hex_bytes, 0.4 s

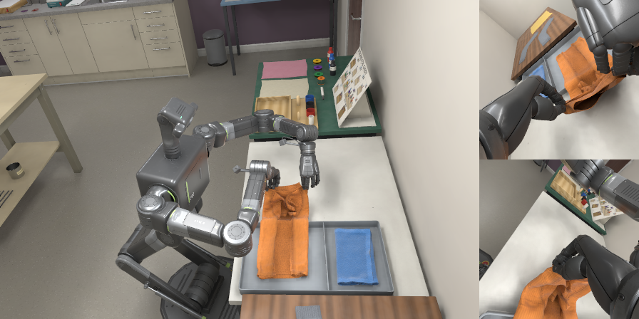R -34 1162 1287, 1 100 3, 26 -3 97, 0, tips 14 40 125, 21 52 126, 4 52 126, -13 47 121, -28 49 109. L 128 1164 1273, 0 100 -2, 9 2 100, 0, tips 16 -41 125, 21 -53 126, 8 -50 126, -12 -47 122, -28 -49 109. Base. Camera 1305, -8 61 79, 99 13 0

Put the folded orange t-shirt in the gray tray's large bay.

7F275D76F7E77FF7FFFFF8008008008008008008008008008008008008008008008077487787E87FB800FFF800800800800800800800800800800800800800800800800800800
